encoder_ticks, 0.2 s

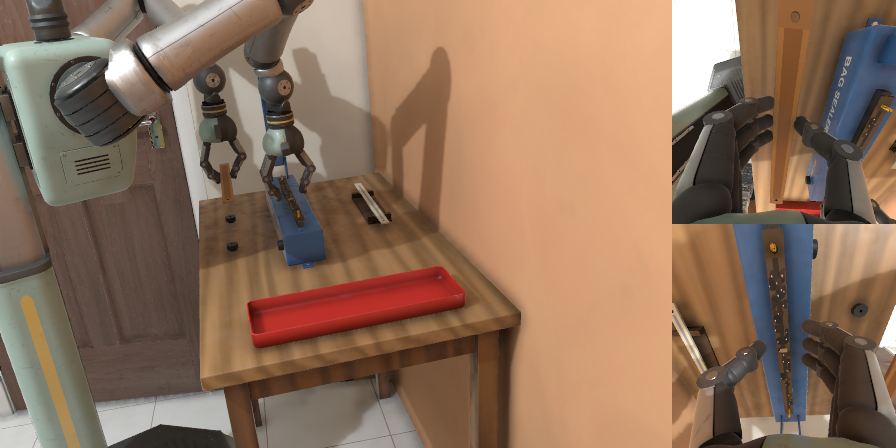R joints 118 16 -120 114 -60 16 23, 456 -54 126, 0 1 -100, -95 32 0, 41, tips 0 -30 145, 23 29 146, 0 29 146, -23 28 146. L joints 125 33 -124 135 -60 12 -13, 380 152 136, -1 -1 -100, 95 -33 -1, 21, tips 0 20 144, 23 -19 146, 0 -19 146, -23 -19 146. Torso joints 697. Base. Camera -81 -1224 554, 45 81 -38, 85 -52 -9
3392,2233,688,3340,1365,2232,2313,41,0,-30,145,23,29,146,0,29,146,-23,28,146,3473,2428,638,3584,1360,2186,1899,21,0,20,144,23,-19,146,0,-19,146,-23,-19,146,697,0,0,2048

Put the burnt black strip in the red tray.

3381,2230,682,3334,1369,2222,2309,35,0,-26,145,23,24,146,0,24,146,-23,24,146,3473,2428,638,3584,1360,2186,1899,6,0,9,140,23,-12,144,0,-12,144,-23,-14,144,697,0,0,2048
